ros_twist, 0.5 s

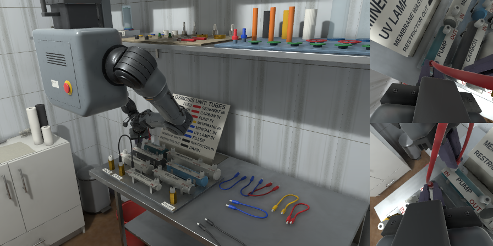R 400 257 954, 32 56 -76, 87 -49 0, 12. L 495 284 946, 16 -56 -81, -96 -27 0, 12. Base. Camera -513 -955 1615, 69 64 -35, 67 -74 -3

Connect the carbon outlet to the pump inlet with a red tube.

right_twist: {linear: {x: 0.000, y: 0.000, z: 0.000}, angular: {x: 0.00, y: 0.00, z: 0.00}}
right_gripper: {position: 0.027}
left_twist: {linear: {x: 0.000, y: 0.000, z: 0.000}, angular: {x: 0.00, y: 0.00, z: 0.00}}
left_gripper: {position: 0.000}
cmd_vel: {linear: {x: 0.000, y: 0.000}, angular: {z: 0.000}}
